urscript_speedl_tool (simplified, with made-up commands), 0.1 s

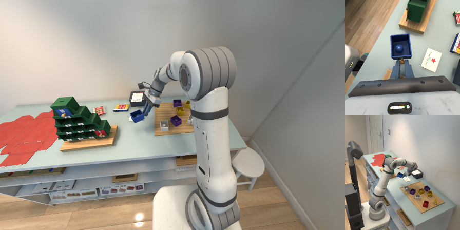R -156 449 484, -46 83 -32, -57 0 82, 11. Base. Camera 584, 0 69 72, 100 0 0

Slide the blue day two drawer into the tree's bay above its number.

speedl(in_tool([0.215, -0.142, 0.060, -0.67, 0.02, 1.11]), a=5)
rq_move(255)
set_base([0.000, 0.000, 0.00])
